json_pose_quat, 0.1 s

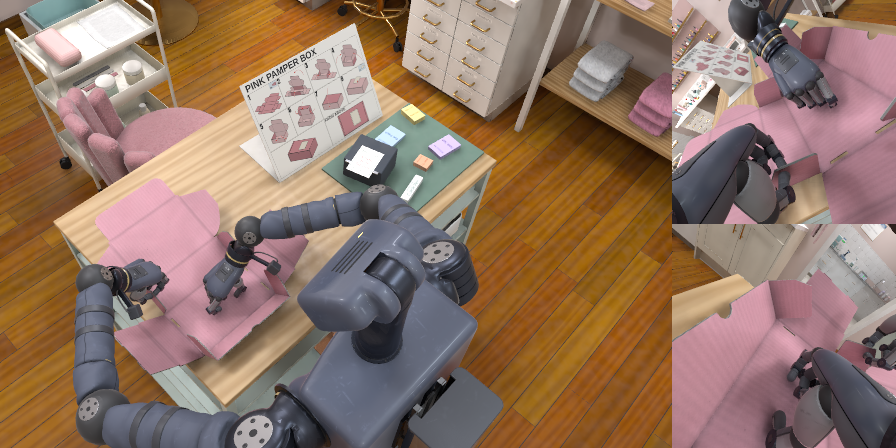R 508 -20 839, 1 2 -100, -1 100 2, 26, tips 16 19 106, 16 75 107, 6 43 74, -10 40 67, -21 39 60. L 620 108 905, 9 0 -100, -3 100 0, 0, tips 18 -37 106, 19 -51 108, 7 -45 63, -10 -43 56, -22 -42 51. Base. Camera -181 371 2233, 39 -44 -81, -72 -69 3
{"right": {"position": [0.508, -0.020, 0.839], "rotation": [0.005, -0.003, 1.000, 0.008], "gripper": 0.026, "thumb": [0.016, 0.019, 0.106], "index": [0.016, 0.075, 0.107], "middle": [0.006, 0.043, 0.074], "ring": [-0.010, 0.040, 0.067], "little": [-0.021, 0.039, 0.060]}, "left": {"position": [0.620, 0.108, 0.905], "rotation": [0.045, -0.014, 0.999, 0.000], "gripper": 0.000, "thumb": [0.018, -0.037, 0.106], "index": [0.019, -0.051, 0.108], "middle": [0.007, -0.045, 0.063], "ring": [-0.010, -0.043, 0.056], "little": [-0.022, -0.042, 0.051]}, "base": [0.000, 0.000, 0.000]}

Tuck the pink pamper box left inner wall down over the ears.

{"right": {"position": [0.507, -0.024, 0.820], "rotation": [0.000, -0.004, 1.000, -0.001], "thumb": [0.015, 0.020, 0.108], "index": [0.015, 0.077, 0.112], "little": [-0.021, 0.039, 0.059]}, "left": {"position": [0.602, 0.106, 0.906], "rotation": [0.060, -0.036, 0.998, -0.004], "thumb": [0.020, -0.051, 0.097], "index": [0.023, -0.037, 0.098], "middle": [0.007, -0.045, 0.062], "ring": [-0.010, -0.044, 0.055], "little": [-0.021, -0.042, 0.051]}}
